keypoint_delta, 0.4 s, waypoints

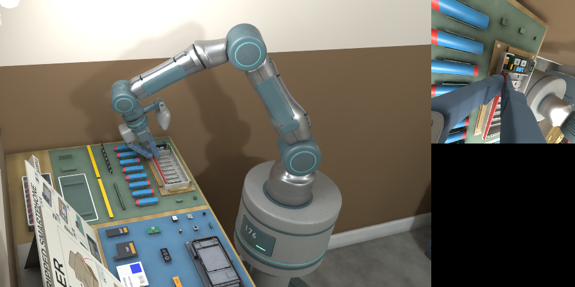R -87 920 1289, 37 91 20, 85 -42 32, 1. Base. Camera 958, 7 55 83, 99 -13 0

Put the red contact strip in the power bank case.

R499502497503497505496501502 B500500500
